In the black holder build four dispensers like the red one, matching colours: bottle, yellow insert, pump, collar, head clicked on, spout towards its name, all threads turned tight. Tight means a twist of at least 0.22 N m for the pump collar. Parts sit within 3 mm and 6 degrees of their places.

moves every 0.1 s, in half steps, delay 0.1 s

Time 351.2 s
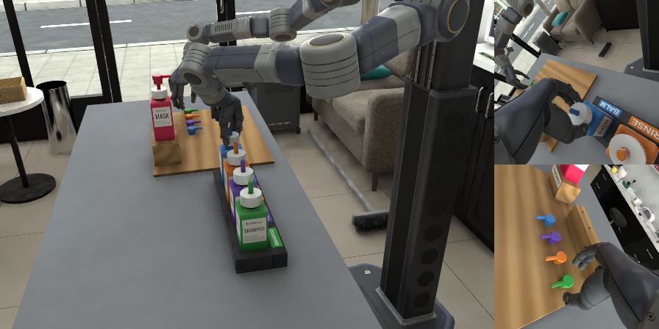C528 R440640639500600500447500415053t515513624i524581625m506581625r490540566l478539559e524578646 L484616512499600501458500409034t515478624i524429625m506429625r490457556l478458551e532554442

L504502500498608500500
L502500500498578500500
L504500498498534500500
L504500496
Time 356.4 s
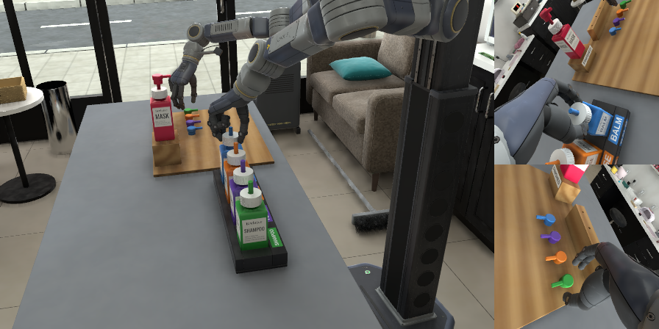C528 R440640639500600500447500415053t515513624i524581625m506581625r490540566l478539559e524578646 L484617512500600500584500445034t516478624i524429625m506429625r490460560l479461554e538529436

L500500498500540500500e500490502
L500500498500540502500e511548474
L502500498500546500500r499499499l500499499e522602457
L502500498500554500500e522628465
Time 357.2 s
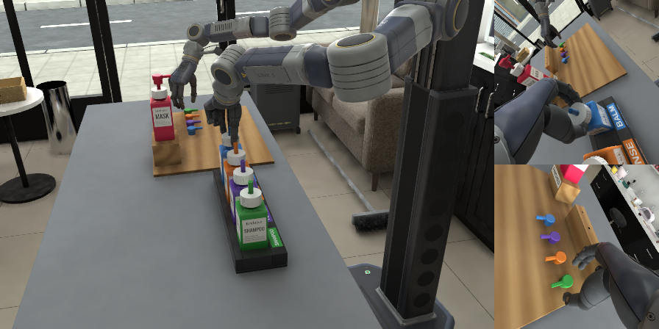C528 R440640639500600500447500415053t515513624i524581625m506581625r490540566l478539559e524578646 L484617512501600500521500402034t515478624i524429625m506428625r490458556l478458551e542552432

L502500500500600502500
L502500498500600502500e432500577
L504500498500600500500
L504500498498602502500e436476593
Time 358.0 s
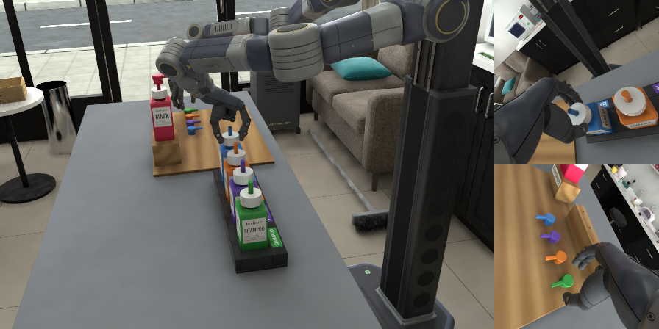C528 R440641639500600500447500415053t515513624i524581625m506581625r490540566l478539559e525578646 L484617513501600501408501461034t515478624i524429625m506429625r490458556l478458551e520553463

hold
hold
hold
hold
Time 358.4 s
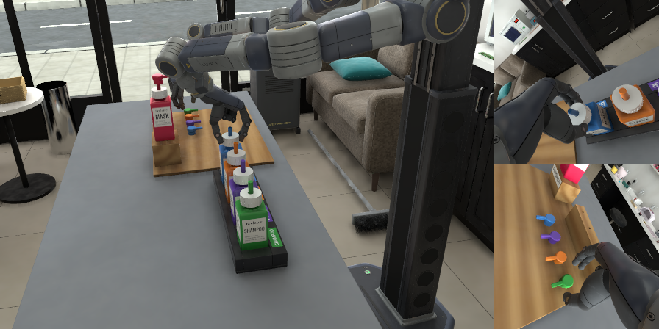C528 R440640639500600500447500415053t515513624i524581625m506581625r490540566l478539559e525578647 L484617512500600500407500462034t514478624i524429625m506428625r490458556l478458551e519553464

L504498500500496500500t501484497i499507499m500508498r500499500
L504496498500486500500t500494499i500503499m500503499
L504498498500470500500t500501500i500499500m500499500r500501500
L502498498500452502500t500502500i500498500m500498500r500501500
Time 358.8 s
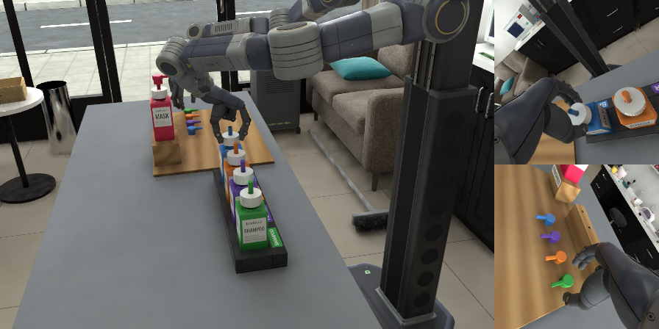C528 R440640639500600500447500415053t515513624i524581625m506581625r490540566l478539559e525578646 L484617513500600500411500455036t514479624i524429625m506428625r490457556l478458551e520553463

L502498498500428502500t501503500i500497500m500497500e531506437
L504500498502410500500t501504500i500496500m500496500
L504500496502402500500t501504500i500495500m500496500r500502502l500501501e558510415
L502498498502400500500r500501506l501502505
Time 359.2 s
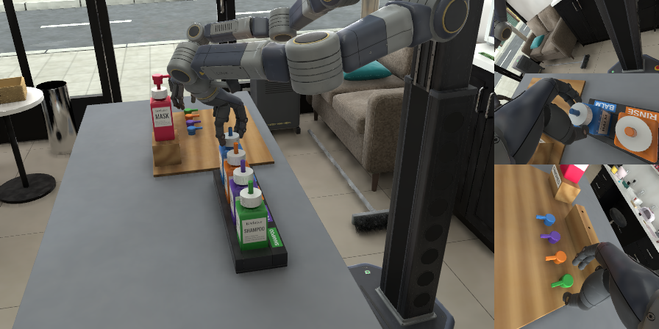C528 R440640639500600500447500415053t515513624i524581625m506581625r490540566l478539559e525578646 L484617513500600500449500414044t515483624i524425625m506424626r490458556l478458551e527555450

L502498498500398500500r500501505l500502504e561490429
L504498500500400500500l501502504
L504498500502412500500r500500502l501501504e538460460
L502498500502424502500r500500502l501500504e519434477
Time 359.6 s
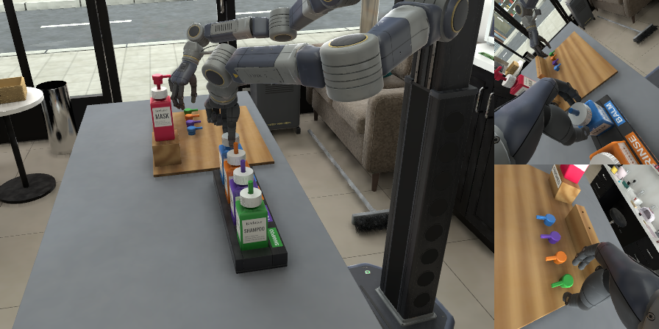C528 R440640639500600500447500415053t515513624i524581625m506581625r490540566l478539559e525578646 L484617512500600499520499402048t515485624i524422625m506422626r490460562l479461556e539553434

L500500498500432502500r500500502
L502500498502442500500r500500502e494424508
L502498500502452500500r500500502e483416525
L504498500500456500500r500500502
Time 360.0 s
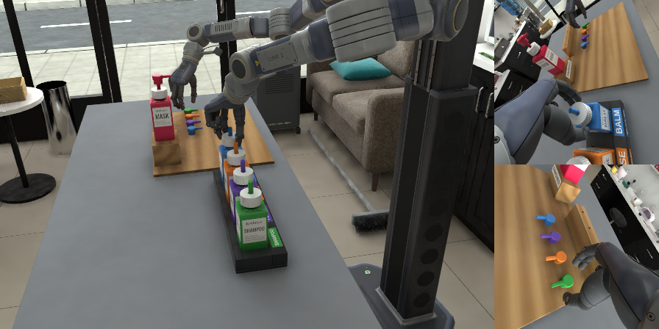C528 R440640639500600500447500415053t515513624i524581625m506581625r490540566l478539559e524578646 L484617512500600500563500422048t515485624i524422625m506422626r490460564l479461559e541537432

L504498500502456500500
L504498500502450498500
L504500498500440498500
L500498498500432502500e484548503
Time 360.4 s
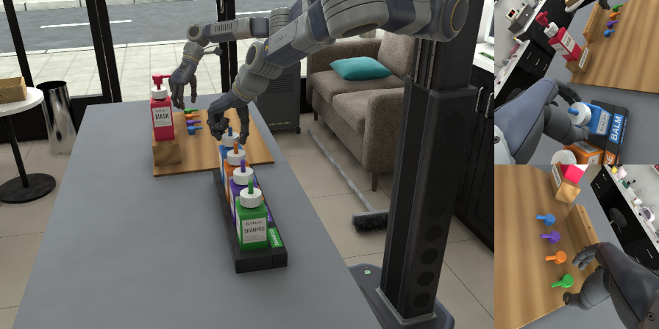C528 R440640639500600500447500415053t515513624i524581625m506581625r490540566l478539559e524578646 L484617512501600500586499449048t515485624i524422625m506422626r490460566l479461559e539528436

L498498500500420502500
L500498500500408500500e454546544
L502498500500402500500
L500498500500398502500e442536577
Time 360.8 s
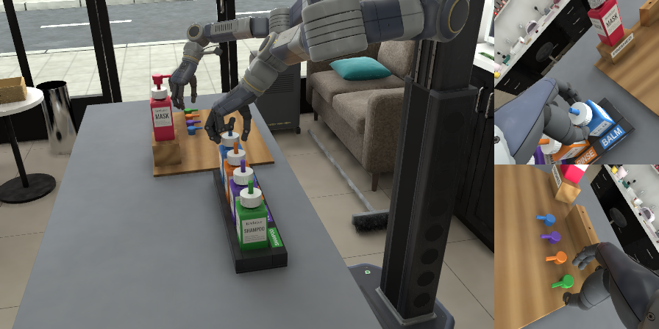C528 R440640639500600500447500415053t515513624i524581625m506581625r490540566l478539559e524578646 L484617512500600501600500509048t515485624i524422625m506422626r490460566l479461559e533539440

L502500500500398500500
L504500498498400498500e454534586
L506502498498426498500
L504500498498466500500
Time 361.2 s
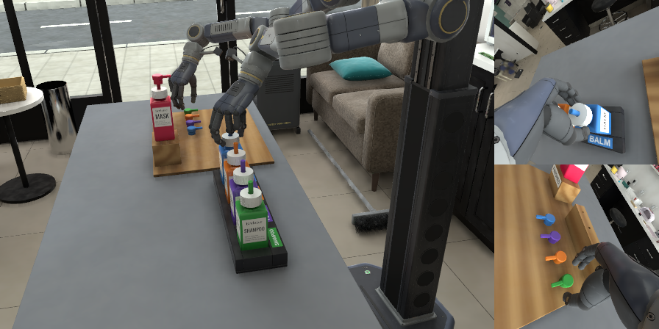C528 R440640639500600500447500415053t515513624i524581625m506581625r490540566l478539559e524578646 L484616513500600500568500573048t515485624i524422625m506422626r490460566l479461559e522547457

L504500498500490500500
L504500498
Lt500499500i500501500m500501500
L502500500500504500500t500495500i500505500m500505500
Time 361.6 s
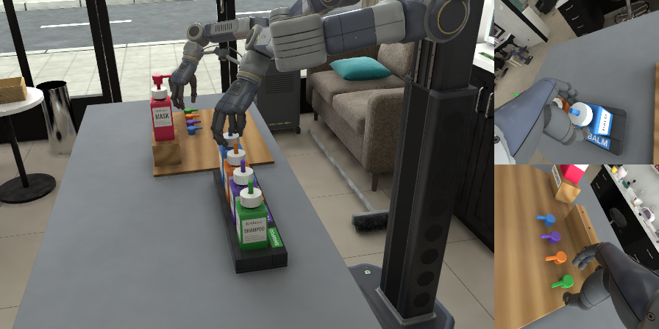C528 R440640639500600500447500415053t515513624i524581625m506581625r490540566l478539559e525578646 L484617512500600500562500579048t515485624i524422625m506422626r490460566l479461559e520549460

L502500500500506500500
L502498498500510500500t500495500i500505500m500505500
L502498498500514500500t500496500i500505500m500505500
L502500498500524500500t500501500i500502500m500505500
